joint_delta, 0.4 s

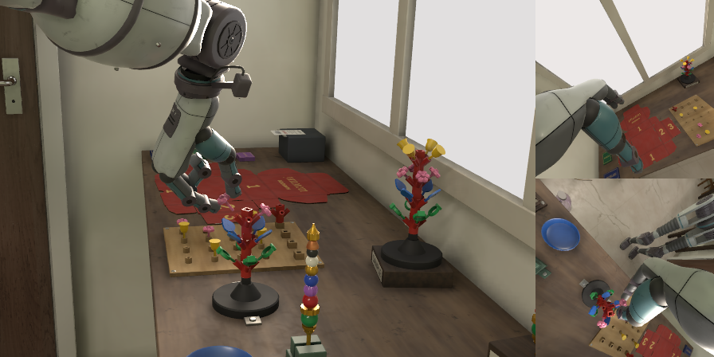R joints 105 61 -104 109 -80 65 35, 640 -257 171, 56 33 -76, -82 7 -57, 6, tips 22 39 153, 24 75 155, 9 56 79. L joints 90 52 -37 121 67 -110 51, 611 251 537, 0 0 -100, -100 0 0, 119, tips 22 14 152, 30 -130 154, 6 -130 154. Torso joints 528. Camera 481 -1182 463, 23 93 -27, 97 -24 2

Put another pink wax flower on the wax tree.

R500497498504488497519494t501510498i501490497m500500500
